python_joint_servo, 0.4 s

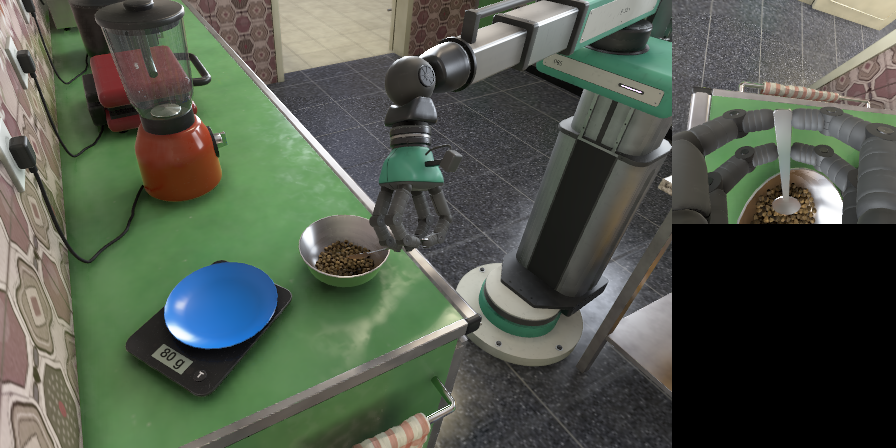R joints -7 133 133 33 -66 -2, 876 225 133, 35 54 -77, 93 -8 36, 9, tips 18 -13 130, 18 12 129, -18 12 136, -18 -12 136. Torso joints 852. Camera 1241 569 598, -42 -63 -65, -83 56 0
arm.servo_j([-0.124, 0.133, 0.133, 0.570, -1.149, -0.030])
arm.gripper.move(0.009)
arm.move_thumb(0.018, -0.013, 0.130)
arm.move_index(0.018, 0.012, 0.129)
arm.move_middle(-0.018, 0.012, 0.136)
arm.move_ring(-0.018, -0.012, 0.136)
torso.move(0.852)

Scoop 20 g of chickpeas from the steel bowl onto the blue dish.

arm.servo_j([-0.074, 0.164, 0.164, 0.705, -1.438, -0.098])
arm.gripper.move(0.000)
arm.move_thumb(0.018, -0.008, 0.127)
arm.move_index(0.018, 0.005, 0.125)
arm.move_middle(-0.018, 0.002, 0.131)
arm.move_ring(-0.018, -0.002, 0.131)
